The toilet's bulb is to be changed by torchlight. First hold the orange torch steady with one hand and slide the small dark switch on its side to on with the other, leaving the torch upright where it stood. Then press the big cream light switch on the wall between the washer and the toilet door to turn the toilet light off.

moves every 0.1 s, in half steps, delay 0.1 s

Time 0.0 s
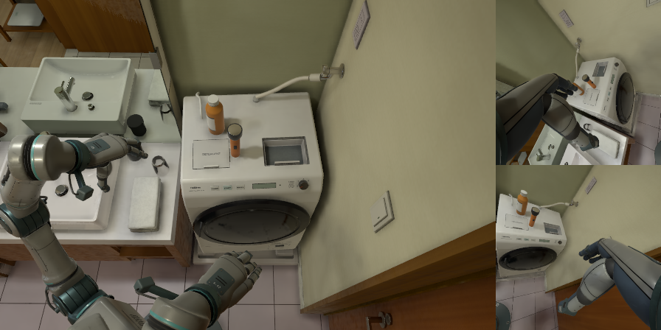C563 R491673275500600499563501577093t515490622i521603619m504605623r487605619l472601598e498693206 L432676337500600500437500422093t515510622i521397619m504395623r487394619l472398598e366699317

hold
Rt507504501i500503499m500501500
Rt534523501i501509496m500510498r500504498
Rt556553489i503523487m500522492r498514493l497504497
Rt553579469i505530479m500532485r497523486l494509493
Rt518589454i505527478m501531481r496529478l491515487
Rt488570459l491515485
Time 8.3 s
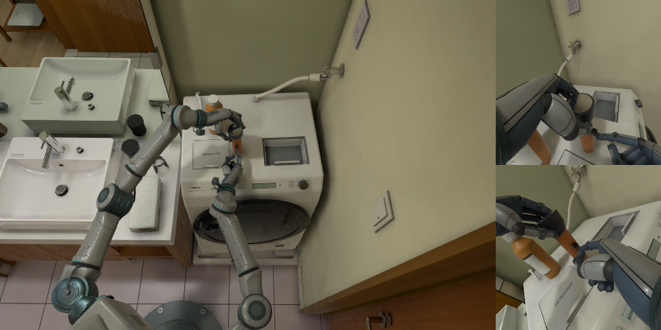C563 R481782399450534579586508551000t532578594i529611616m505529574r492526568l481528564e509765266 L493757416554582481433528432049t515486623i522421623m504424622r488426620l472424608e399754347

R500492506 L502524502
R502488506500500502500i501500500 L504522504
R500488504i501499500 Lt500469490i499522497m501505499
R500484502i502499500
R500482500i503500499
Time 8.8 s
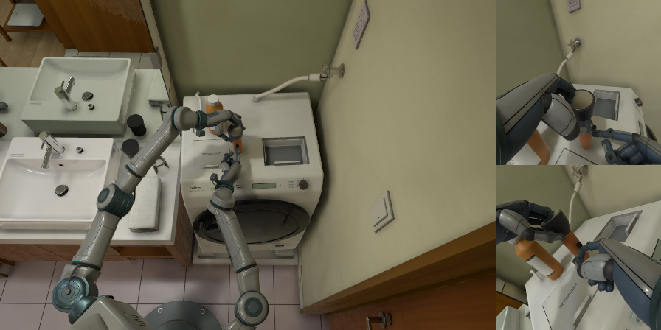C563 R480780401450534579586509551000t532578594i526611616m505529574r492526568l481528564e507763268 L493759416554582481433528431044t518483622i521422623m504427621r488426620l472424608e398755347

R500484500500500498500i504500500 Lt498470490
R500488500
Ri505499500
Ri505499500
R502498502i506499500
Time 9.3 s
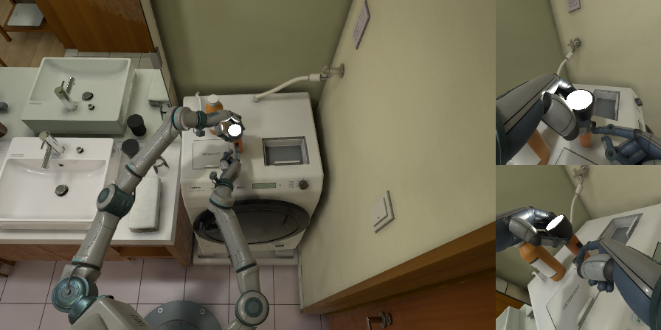C563 R480776401450534579586509550000t532578594i526611615m505529574r492526568l481528564e508761268 L493759416554582480433528431043t517483622i521422623m504427622r488426620l472424608e398755347

Ri506499500 Lt499471491i499520497
L500500500500500500500
Ri506499500
hold
Ri505499501
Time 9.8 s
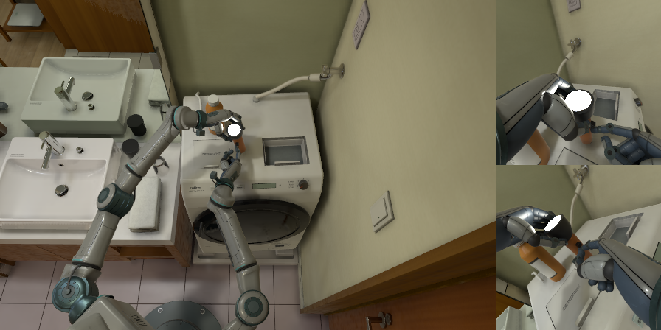C563 R480777401450534579586510550000t532578594i528610615m505529574r492526568l481528564e508761268 L493759416554582480433527431043t514482622i521422623m504426622r488426620l472424608e398754347

L500500500500500500500
Ri505499500 L500500500
Ri505500499
Ri505499500
Ri504498500 Lt503473492i499519497
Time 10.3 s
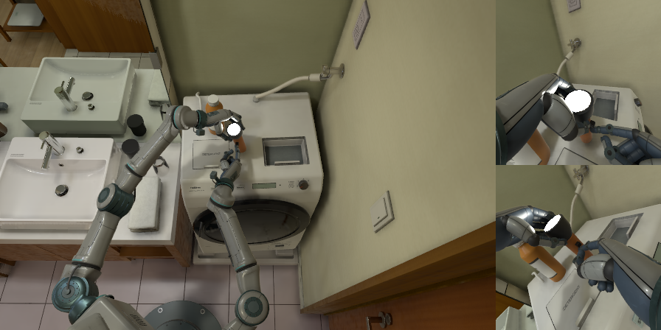C563 R480776401450534579586509550000t532578594i530611616m505529574r492526568l481528564e508761268 L493759416554582480433527431043t513482621i521422623m504426622r488426620l472424608e399754347

R500502496 L500506500t501487497i500509499m500502499
R500506494i503498500 L502510502504500498500t500499500i500501500m500501500
R500508474 Lt500499500i500501500m500501500
R500504444i502498501 Lt500499500i500501500
R502500420i500499501 L500498500t502491499i499503500m500498501r500502500l500502500
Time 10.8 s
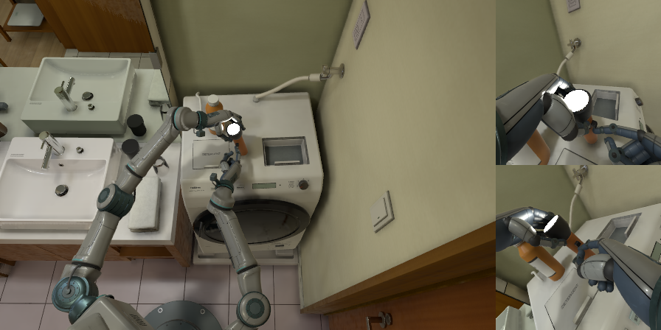C563 R480777399450534579586509551000t532578594i532610615m505529574r492526568l481528564e510762266 L493760417554582481433529432045t513484622i522421623m504427622r488426620l472424608e398755347

R503498412i497501500 L500496498t503483498i499506500m500500501
R500498424e542530443 Lt504475494i499511499m500503499
R498500442i497501499e527534456 L500498502t504473493i500514499m500505499
R499500464 Lt503478494i500513499m500504499
Lt503481496i500510500m500502500
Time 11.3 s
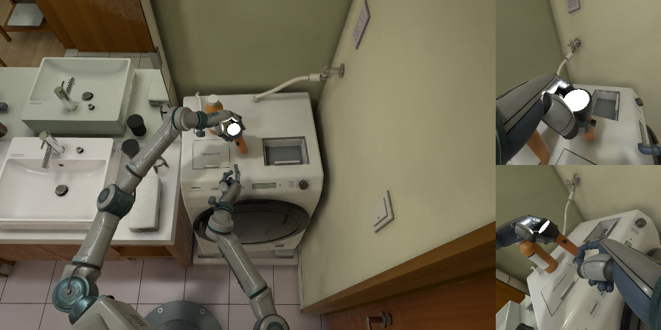C563 R480777378450534580586509550000t532578594i530610616m505529574r492526568l481528564e522768252 L493760417554582481433529432042t513481622i521421623m504427622r488428620l472426608e398755347

R500502498 Lt502485497i499508500m500501500
Lt502487497i499507500m499500500
Lt502491498i500505500m500499500
L498494498498498504500t502492499
L498488498495494510500i500504500
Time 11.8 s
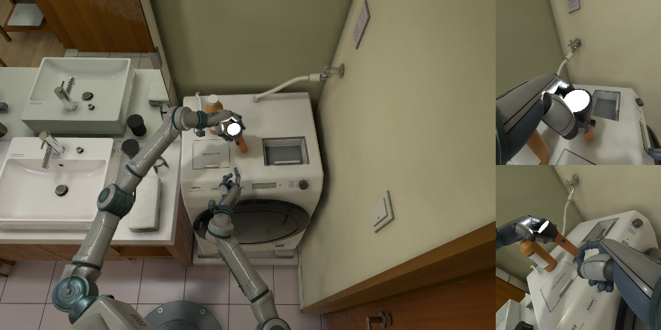C563 R480777377450534579586509551000t532578594i529610615m505529574r492526568l481528564e523768250 L493760417554582481433528432044t513482622i521421623m504426623r488428620l472426608e398755347

L500488496491492517500t502490498i500506500
L502496494488492523500t502488498i499507500m500501500
L500498496488492521500
L500500498493494515500t502487498
L498504500495496510500t502485497i500508500
